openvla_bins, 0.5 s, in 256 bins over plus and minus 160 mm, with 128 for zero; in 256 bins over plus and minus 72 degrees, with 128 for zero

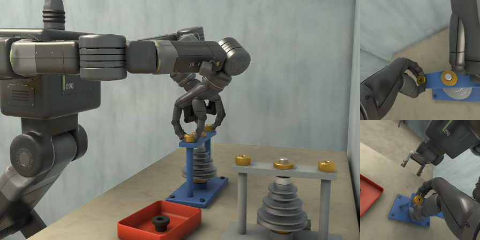R 25 38 1003, 1 99 16, -87 -7 49, 23, tips 16 28 124, 23 66 125, 6 65 124, -10 40 61, -20 39 55. L 79 15 1146, 1 99 15, -100 1 -3, 21, tips 15 -29 123, 24 -64 124, 6 -65 124, -9 -40 62, -21 -39 57. Base. Camera 1168, -1 -99 -15

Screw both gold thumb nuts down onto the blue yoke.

127 128 128 128 204 140 18 128 128 128 128 128 128 128 127 128 128 129 125 127 129 125 128 129 128 129 204 140 19 124 149 142 129 117 133 129 118 134 128 128 125 127 128 125 128 128 128
